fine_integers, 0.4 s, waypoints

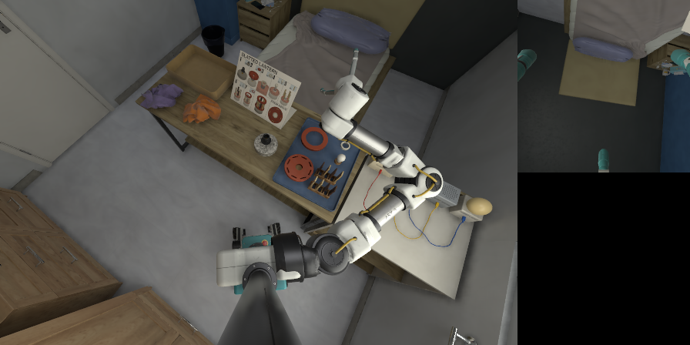R 647 -415 1263, 76 -41 -51, 60 74 31, 175, tips 0 -96 200, 83 48 200, -83 48 200. Base. Camera 75 -15 1833, 36 -3 -93, -10 -100 0
64677,-41494,126282,8709,19130,-750,17490,0,-9621,19956,8325,4805,19959,-8332,4805,19957,0,0,0

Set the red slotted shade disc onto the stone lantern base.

59569,-36202,113423,1927,25345,-2587,17490,0,-9617,19958,8318,4795,19963,-8319,4795,19963,5,-7,0
